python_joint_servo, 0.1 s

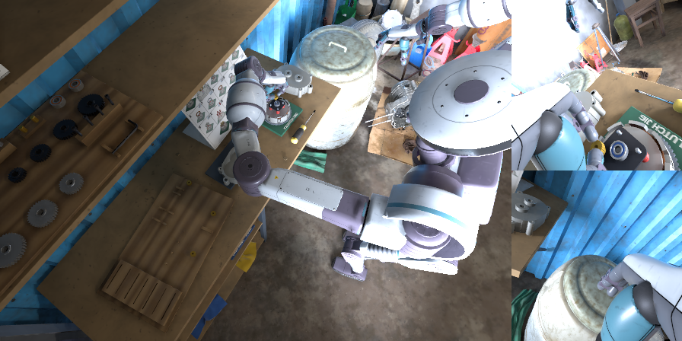R joints 62 140 -78 133 66 -11 48, 299 -653 152, -1 0 -100, 94 -35 0, 119, tips 21 -14 152, 30 130 154, 6 130 155. L joints 108 5 -87 71 113 -68 -60, 692 -258 101, 1 -1 -100, 47 88 -1, 4, tips 24 -41 134, 27 -74 136, 8 -56 79. Torso joints 447. Base. Camera 324 556 1185, 23 -37 -90, -89 -44 -5
right.servo_j([1.088, 2.438, -1.365, 2.316, 1.152, -0.196, 0.835])
right.gripper.move(0.119)
right.move_thumb(0.021, -0.014, 0.152)
right.move_index(0.030, 0.130, 0.154)
right.move_middle(0.006, 0.130, 0.155)
left.servo_j([1.891, 0.095, -1.520, 1.232, 1.971, -1.180, -1.050])
left.gripper.move(0.004)
left.move_thumb(0.024, -0.041, 0.134)
left.move_index(0.027, -0.074, 0.136)
left.move_middle(0.008, -0.056, 0.079)
torso.move(0.447)
base.move(0.000, 0.000, 0.000)

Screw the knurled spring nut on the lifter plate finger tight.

right.servo_j([1.092, 2.434, -1.370, 2.314, 1.148, -0.199, 0.836])
left.servo_j([1.879, -0.044, -1.491, 1.000, 2.042, -1.498, -1.503])
left.gripper.move(0.000)
left.move_thumb(0.024, -0.049, 0.129)
left.move_index(0.028, -0.065, 0.131)
left.move_middle(0.008, -0.056, 0.078)
torso.move(0.448)
